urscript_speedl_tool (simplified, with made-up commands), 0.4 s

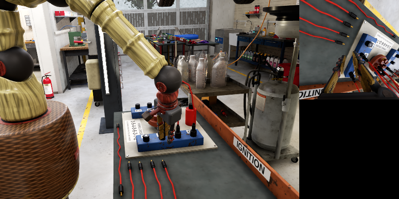R 50 426 761, 1 91 41, -55 -34 76, 26. Base. Camera 548, -1 34 94, 100 4 0

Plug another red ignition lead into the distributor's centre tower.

speedl(in_tool([0.038, -0.029, -0.001, 0.29, 0.39, -1.40]), a=5)
rq_move(205)
set_base([0.000, 0.000, 0.000])
